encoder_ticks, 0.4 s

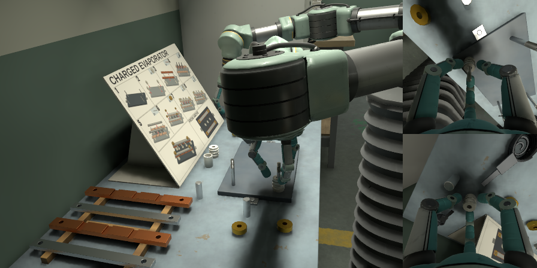R joints 86 9 -95 43 -120 93 66, 681 -117 876, 10 1 -99, -50 86 -5, 35, tips 0 -26 147, 22 13 146, -22 13 146. L joints 88 62 -95 138 -129 103 59, 338 261 904, 0 -1 -100, 97 26 0, 31, tips 0 23 147, 21 -10 146, -21 -11 146. Torso joints 353. Base. Camera 76 886 1289, 54 -74 -39, -82 -56 -8
3022,2156,971,2535,683,3105,2798,35,0,-26,147,22,13,146,-22,13,146,3045,2748,963,3616,584,3224,2720,31,0,23,147,21,-10,146,-21,-11,146,353,0,0,2048

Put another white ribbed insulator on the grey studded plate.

3021,2155,971,2533,683,3103,2797,36,0,-26,147,22,13,147,-22,13,147,3111,2751,1001,3620,650,3281,2691,33,0,25,147,21,-12,146,-22,-13,146,353,0,0,2048
